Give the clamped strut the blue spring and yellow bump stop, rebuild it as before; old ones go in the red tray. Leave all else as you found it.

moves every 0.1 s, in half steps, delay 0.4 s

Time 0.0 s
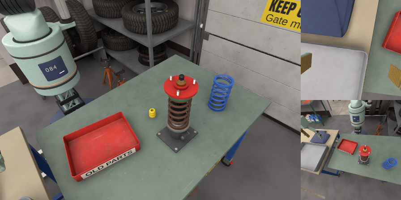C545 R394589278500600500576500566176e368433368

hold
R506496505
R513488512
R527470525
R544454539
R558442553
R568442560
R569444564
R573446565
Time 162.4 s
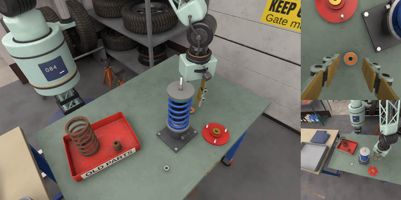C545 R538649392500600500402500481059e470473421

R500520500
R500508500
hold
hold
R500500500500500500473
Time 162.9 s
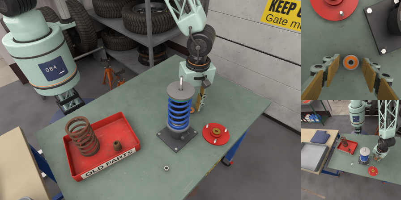C545 R538658392500600500402500481059e473479420

R500500500
hold
hold
hold
hold
hold
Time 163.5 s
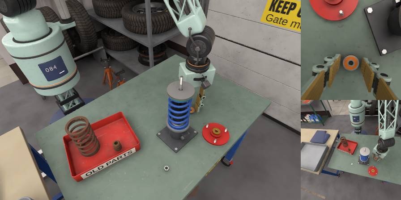C545 R538658392500600500402500481040e473479420

hold
R500488500
R500472500
R498444500
R498422500
R498404498
R500398496
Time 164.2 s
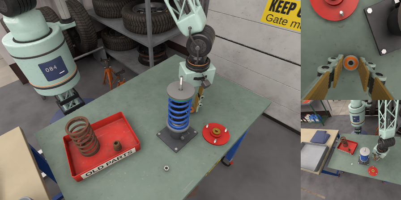C545 R538655392500600500402500481039e472477421

R498396496
R497396494
R495398491
R495398489
R494398485
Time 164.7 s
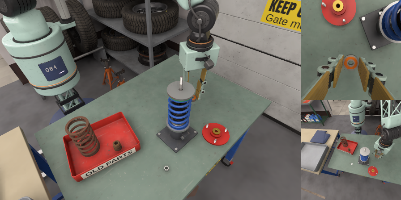C545 R538630392501600499402501481039e462460424

R490400483
R486402478
R485404472
R480408464
R471416452
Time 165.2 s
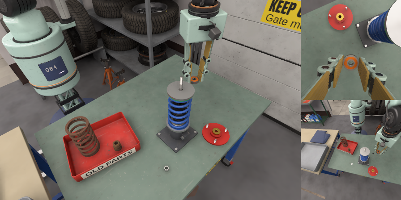C545 R536602388501600500402501481039e451444427

R463430439
R458446429
R456462425
R458474429
R466494444
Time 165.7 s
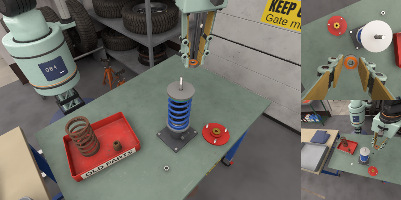C545 R529579377501600500402501481039e438434424

R476510461
R490520481
R496518496
hold
R500504500
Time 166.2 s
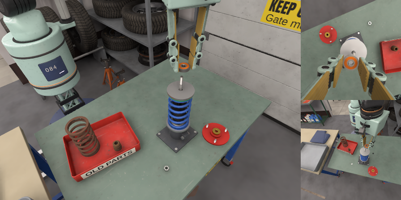C545 R519574360501600501402501481039e432432416

hold
hold
R502506500
R502512500
R502520500
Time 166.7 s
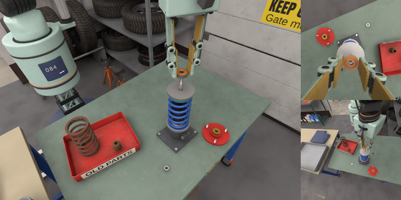C545 R518576360500600500402500481039e433433416

R500524500
R500534500
R500544500
R500544500
R500540500
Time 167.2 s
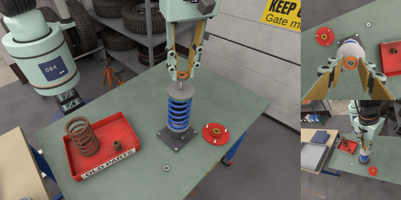C545 R519580360500600500402500481039e434435415

R500528500
R500518500
R500506500
hold
hold
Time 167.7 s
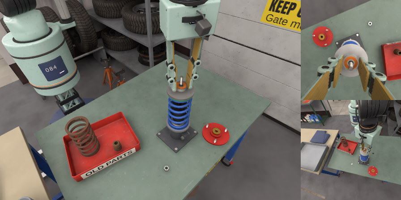C545 R519591360500600500402500481039e438439413

R500500500500500500519
hold
hold
hold
hold
hold
